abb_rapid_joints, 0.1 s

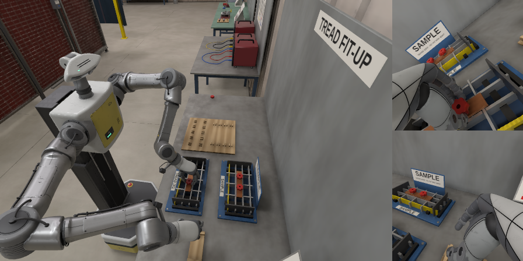R joints 52 90 -60 108 106 -32 26, 628 -401 152, -5 50 -87, 99 11 0, 21, tips 14 25 134, 17 77 136, 7 47 80, -11 43 71. L joints 111 12 -118 107 57 -61 136, 565 -143 59, 0 1 -100, -100 -3 0, 23, tips 15 -29 134, 27 -67 136, 7 -68 135, -11 -44 65. Torso joints 747. Base. Camera 730 -754 959, -14 74 -66, 99 16 -3
T_ROB_R: MoveAbsJ [51.8,90.5,-60.2,107.7,105.8,-32.1,25.9], vmax, fine, tool0;
T_ROB_R: g_MoveTo 21.0;
T_ROB_R: Set_thumb [14.3,24.6,133.7];
T_ROB_R: Set_index [16.7,76.7,135.7];
T_ROB_R: Set_middle [6.5,47.0,79.6];
T_ROB_R: Set_ring [-10.8,43.4,71.0];
T_ROB_L: MoveAbsJ [110.8,11.6,-117.8,107.1,57.1,-61.3,135.8], vmax, fine, tool0;
T_ROB_L: g_MoveTo 22.9;
T_ROB_L: Set_thumb [15.0,-28.7,134.0];
T_ROB_L: Set_index [26.8,-67.4,135.9];
T_ROB_L: Set_middle [6.8,-68.2,135.3];
T_ROB_L: Set_ring [-10.7,-43.8,65.1];
Set_torso [747.4];
Set_base [0.0,0.0,0.0];

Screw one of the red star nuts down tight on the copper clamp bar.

T_ROB_R: MoveAbsJ [51.8,90.6,-60.2,107.7,106.0,-32.2,25.7], vmax, fine, tool0;
T_ROB_R: g_MoveTo 21.4;
T_ROB_R: Set_thumb [14.2,24.6,133.7];
T_ROB_R: Set_index [17.2,76.6,135.6];
T_ROB_R: Set_middle [6.2,47.5,79.5];
T_ROB_R: Set_ring [-10.8,43.3,70.3];
T_ROB_L: MoveAbsJ [108.7,18.6,-121.5,109.2,38.3,-44.6,120.4], vmax, fine, tool0;
T_ROB_L: g_MoveTo 8.1;
T_ROB_L: Set_thumb [16.0,-48.9,128.6];
T_ROB_L: Set_index [24.3,-54.7,132.0];
T_ROB_L: Set_middle [6.4,-57.9,131.2];
T_ROB_L: Set_ring [-10.7,-44.8,62.1];
Set_torso [746.5];
